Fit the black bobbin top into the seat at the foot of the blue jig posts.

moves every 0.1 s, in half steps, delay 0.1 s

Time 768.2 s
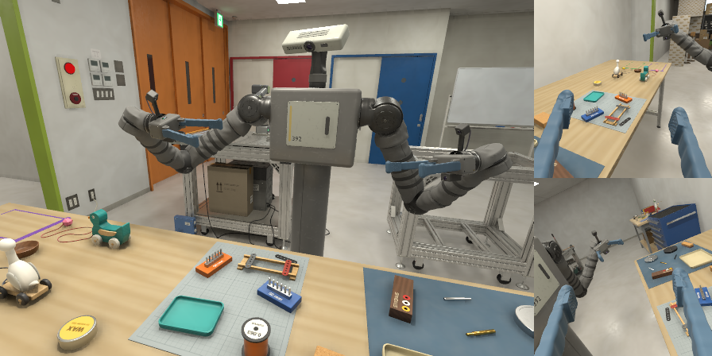C517 R460526441595507469469523408124e411569528 L587544420402507484486520597124e645596492

hold
R511510494503500508500
R526524484506500517500
R547542471511500530500
R561556462514500540492
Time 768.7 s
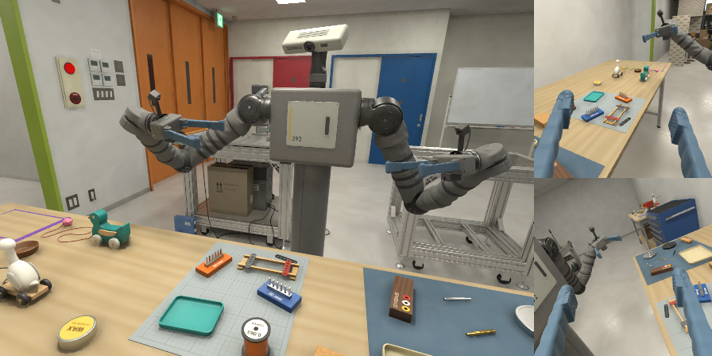C517 R463529439594514470467523408124e409567527 L587544420401507484486520597124e645596492

R570564457516502545500
R571568456515502550487
R571568456516502552500
R573568455516502552486e489458413
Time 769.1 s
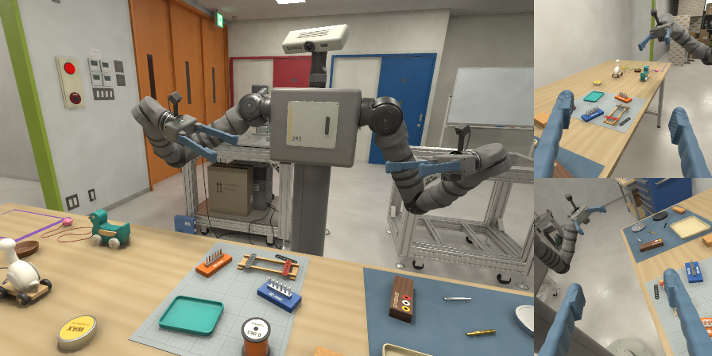C517 R473538433589537472462522410103e406561521 L587544420401507484486520597124e645596492

R573568453516502552500
R573568453515502550487
R571570454516502552500
R570570457516502552486
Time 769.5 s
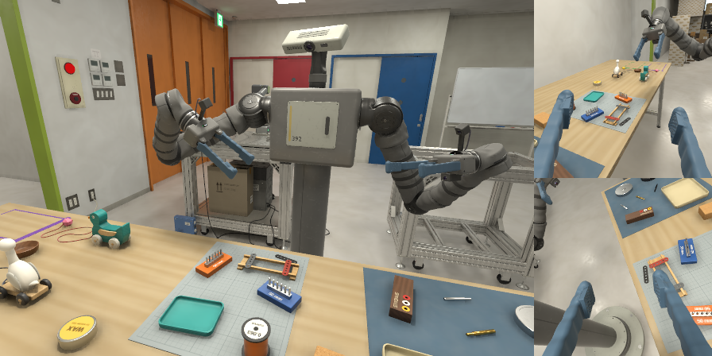C517 R485548426575562476457518412077e405555507 L587544420401507484486520597124e645596492

R568572457516502552500
R566572458516502552486
R564574459516502552500
R563578461516502552487
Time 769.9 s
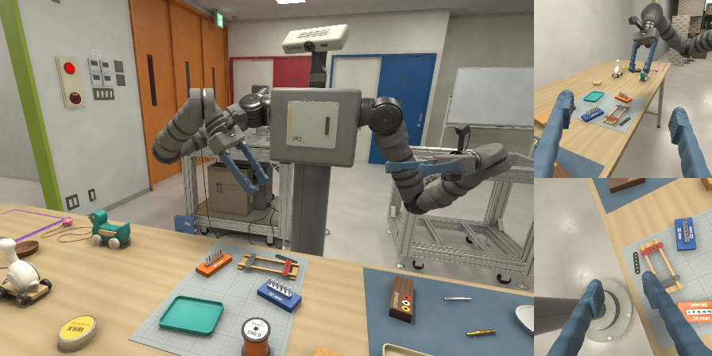C517 R496560420555582483452514413051e410549487 L587544420401507484486520597124e645596492

R557582463516502552500
R552586467515502550491
R544590470515502550500e583466397
R538594476515502550500e588470406
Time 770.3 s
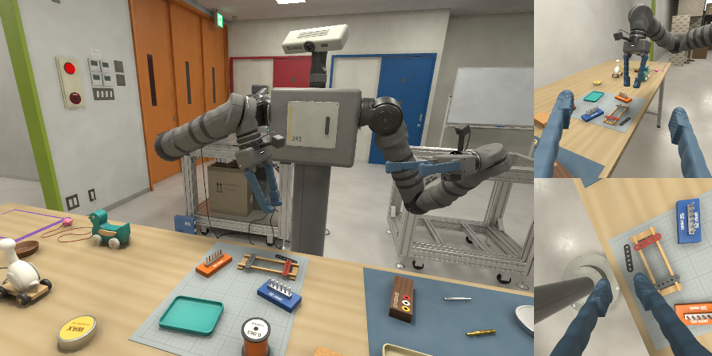C517 R506575413527596492448507415030e423540464 L587544420401507484486520597124e645596492

R531592479515500548500e588476418
R524584483513500544500
R519572487509500533500
R518562490505500521500
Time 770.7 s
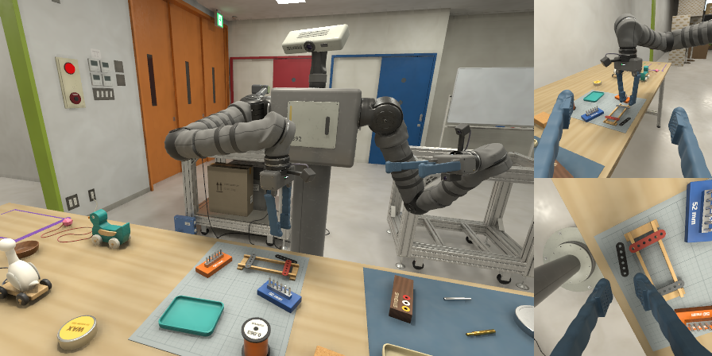C517 R510588411505600499447502415030e434537454 L587544420401507484486520597124e645596492

R512544492e526502484
R507526495
hold
R502504499
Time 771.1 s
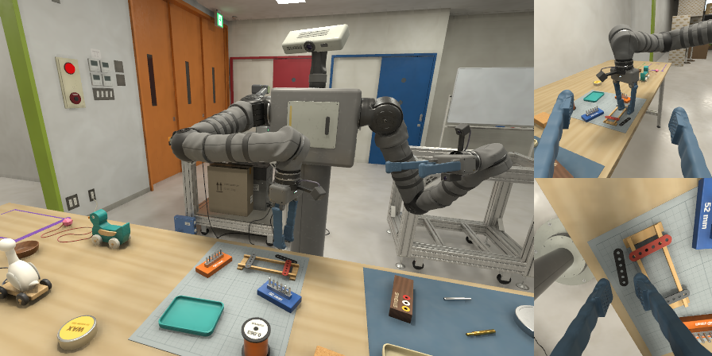C517 R512594409498600501447500415030e440537450 L587544420401507484486520597124e645596492

hold
hold
R501520502499500498488
R501540502
R501554502499498498500
